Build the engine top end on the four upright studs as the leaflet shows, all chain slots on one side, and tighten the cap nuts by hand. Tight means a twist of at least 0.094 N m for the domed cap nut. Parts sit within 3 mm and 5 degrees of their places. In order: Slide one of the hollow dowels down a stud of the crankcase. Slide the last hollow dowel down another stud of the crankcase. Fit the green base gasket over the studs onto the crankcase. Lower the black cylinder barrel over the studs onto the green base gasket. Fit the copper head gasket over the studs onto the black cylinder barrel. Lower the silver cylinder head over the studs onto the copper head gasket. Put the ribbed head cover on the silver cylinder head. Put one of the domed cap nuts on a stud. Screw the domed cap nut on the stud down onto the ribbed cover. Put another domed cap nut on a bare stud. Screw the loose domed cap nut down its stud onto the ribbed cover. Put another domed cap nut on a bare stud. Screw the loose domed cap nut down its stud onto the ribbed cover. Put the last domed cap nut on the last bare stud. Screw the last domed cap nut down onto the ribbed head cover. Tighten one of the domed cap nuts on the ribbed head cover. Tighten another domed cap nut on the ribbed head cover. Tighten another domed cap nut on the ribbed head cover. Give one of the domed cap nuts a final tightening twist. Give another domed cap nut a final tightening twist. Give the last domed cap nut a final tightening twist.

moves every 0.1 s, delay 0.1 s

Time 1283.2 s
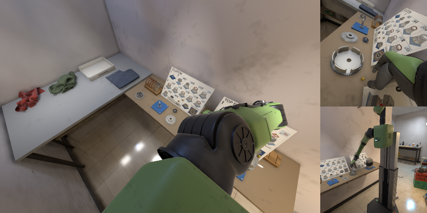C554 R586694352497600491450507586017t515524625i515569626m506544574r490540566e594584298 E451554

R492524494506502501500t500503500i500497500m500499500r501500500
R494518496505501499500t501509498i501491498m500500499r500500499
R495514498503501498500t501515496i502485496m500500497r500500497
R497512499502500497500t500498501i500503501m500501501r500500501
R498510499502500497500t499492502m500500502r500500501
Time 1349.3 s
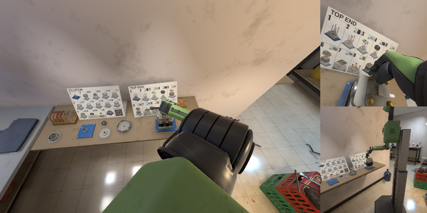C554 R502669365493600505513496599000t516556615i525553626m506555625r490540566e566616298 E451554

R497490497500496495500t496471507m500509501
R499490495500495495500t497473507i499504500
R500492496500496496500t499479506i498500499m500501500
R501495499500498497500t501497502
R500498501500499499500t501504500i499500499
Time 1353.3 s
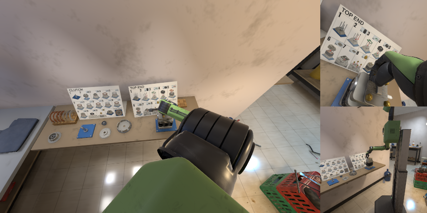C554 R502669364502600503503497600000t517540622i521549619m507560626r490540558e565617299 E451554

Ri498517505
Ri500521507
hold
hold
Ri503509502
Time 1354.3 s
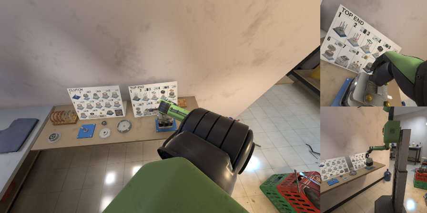C554 R502669364501600503503497600010t518540623i525569624m508560626r490540558e565617298 E451554

R501500503499510503500
R502500503499512504500
R502500502499511504500
R501500502499507503500
hold
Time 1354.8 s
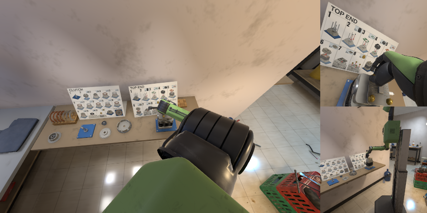C554 R502669364496600502518499598010t516540623i525569624m506560626r490540558e563618299 E451554

hold
R502501502499506502500
R502500502499511503500
R502500502499512504500
R502501502499512504500
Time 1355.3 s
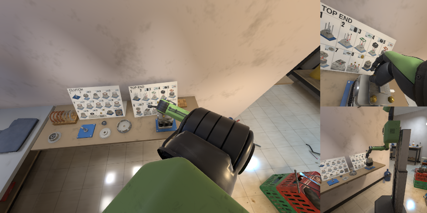C554 R502669364492600502528501596010t516540623i525569624m506560626r490540558e562618299 E451554

R503501500499508503500t499521489
Rt499507495
hold
R500499495
hold
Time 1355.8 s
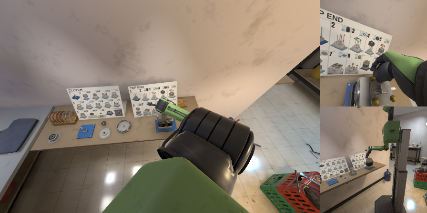C554 R502669365489599502536502593000t518564611i525570624m506555625r490540558e561619298 E451554

hold
R500493496499500498500t497480510i499495501m500504500r500500507
R500487496499499496500t497465513m501512501
R501482497500499494500m501513501r500500506
R506481499500499493500t498478506m501508501
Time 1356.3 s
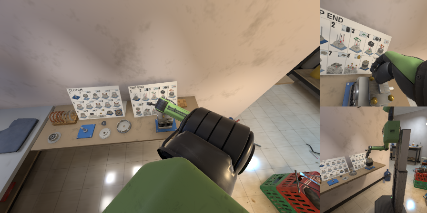C554 R503666365493600502535501594006t516543621i524565625m506562625r490540565e560618300 E451554

R514486502502498494500t499492502m500501500
R523493503504496495500t500498501m500497500
R525499500504495496500
R523503499503496497500
R517507499502497498500
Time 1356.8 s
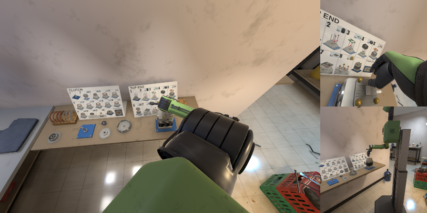C554 R512662365503600506530493595021t515529625i524565625m507564625r490540566e571610303 E451554

R511509499500497499500
R505507499
hold
hold
hold
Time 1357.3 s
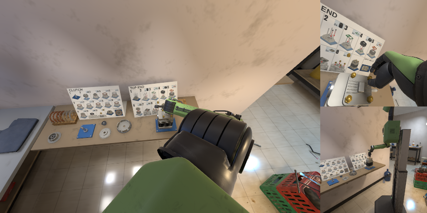C554 R517665365504600507526492596021t515529625i524565625m507564625r490540566e574608302 E451554

R499504500
R499508501499500501500
R500510501499500501500
R500510500499500501500
R500506499499500500500
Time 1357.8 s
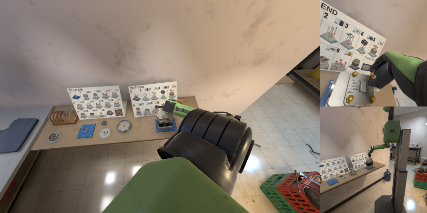C554 R517669365502600506527494596021t515529625i524565625m507564625r490540566e573609301 E451554

hold
R500500500
hold
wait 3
R500500501
R499501502
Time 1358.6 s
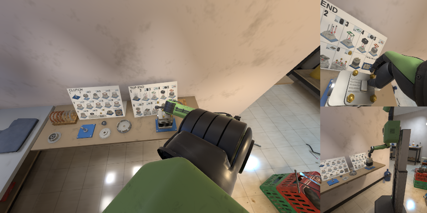C554 R517669365503600505527494596021t515529625i524565625m507564625r490540566e573610301 E451554

R499501502
hold
hold
Rt501506500i500495500m500495500
hold
Rt501506500i500495500m500495500
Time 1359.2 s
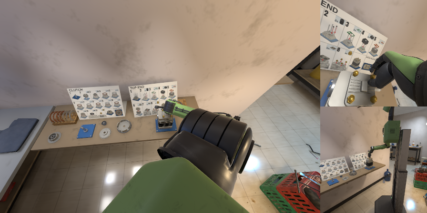C554 R516669366503600505526494596016t514531625i524562625m507562625r490540566e572610301 E451554

Rt501505499m499497499
Rt502518493i499492497m499491496r500500498
Rt504530486i497486494m499485492r500500497
Rt503527487i498489495
Rt503529485i498492496m499484492r500500497
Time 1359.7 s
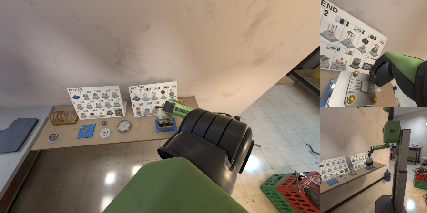C554 R517669366503600505526494596003t516539623i522553623m507559625r490540564e572610301 E451554

Rt503530484i499492496m498483491r500500497
Ri498491496m498482491
Rt502528485i499493497r500500497
Rt500525488i500500501
Rt499523489i500497499m504485492r500501497
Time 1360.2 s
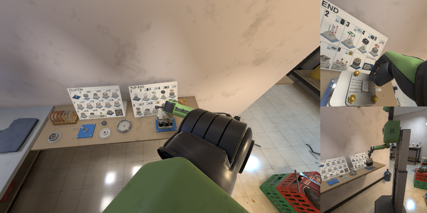C554 R517669366502600505526494596000t518542622i522548621m501557624r490540559e573610301 E451554

Rt498522490m505486493
Rt497519491i500498499m504487493
Rt495516494i500501501m502489495r500501499
Rt493512495i500503502m500491496
Rt492510496i500504502m500492497r500501499
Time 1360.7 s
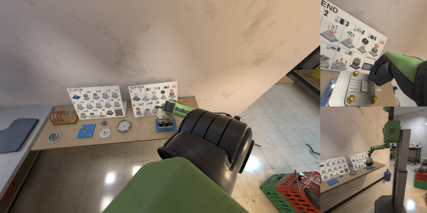C554 R517669366503600505526494596000t519541623i522548621m506558625r490542557e572610301 E451554

Rt491507497i501505502m500493497r499501499
Rt492507497i502512502
Ri501510501
Ri500510500
Rt493509496i501512500
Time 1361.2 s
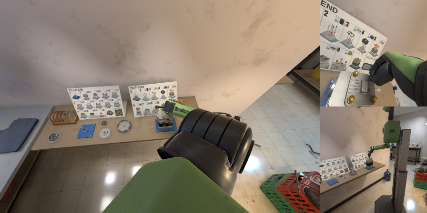C554 R517669366503600505527494596005t518539623i523559624m506559626r489543556e572610301 E451554

Ri502511501
Rt494509496i502506501
hold
hold
hold
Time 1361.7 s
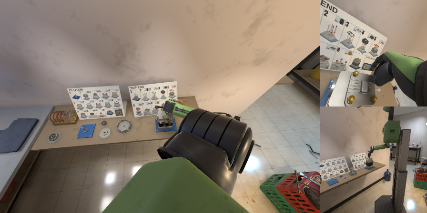C554 R517669366503600505527494596010t518539623i525570624m506559625r489543556e572610301 E451554

hold
R501500501500506502500
R501500501500511503500
R501500501499514503500
R501500501499513502500
R501500501499508501500
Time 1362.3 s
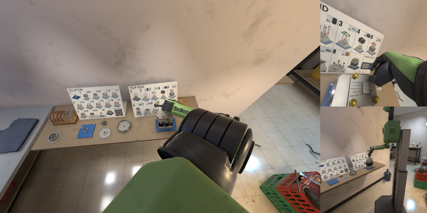C554 R517669366500600505541496591011t517538623i525570624m506559625r489543556e569613301 E451554

hold
R501500500500501500500
hold
hold
Rt498505498m500496498
